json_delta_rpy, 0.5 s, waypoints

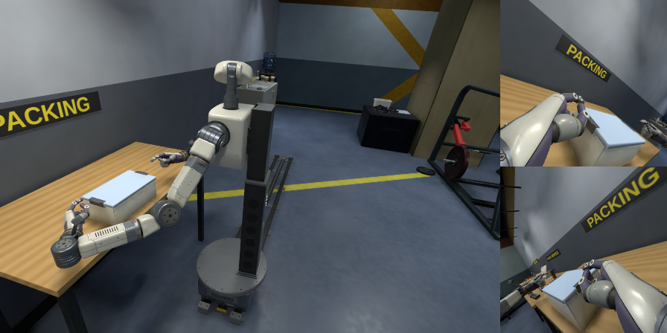R 394 67 132, -9 96 -25, 94 17 30, 0, tips 32 78 94, 29 110 121, 6 41 64, -10 37 59, -22 37 54. L 446 507 134, -4 -97 -25, -95 11 -30, 0, tips 33 -78 94, 29 -110 121, 5 -40 64, -10 -38 59, -22 -38 54. Base. Camera -284 1180 767, 16 -88 -44, -97 -22 7

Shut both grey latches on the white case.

{"done": true}
